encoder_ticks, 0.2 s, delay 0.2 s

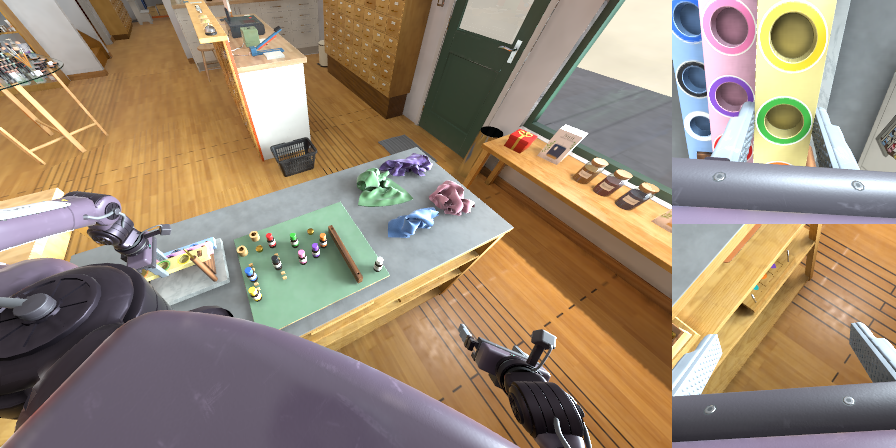R joints -45 19 7 136 -14 -49 28, 369 -259 193, 64 0 -77, 1 -100 0, 110. L joints 80 104 -120 76 -52 11 25, 192 676 136, 0 0 -100, -65 -76 0, 46. Torso joints 889. Base. Camera 120 34 792, 56 25 -79, 41 -91 0
1530,2261,2131,3593,1893,1488,2368,110,2958,3230,685,2915,1462,2177,2336,46,889,0,0,2048

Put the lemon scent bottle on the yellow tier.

1530,2261,2132,3593,1893,1489,2369,110,2956,3241,707,2923,1441,2171,2328,58,889,0,0,2048
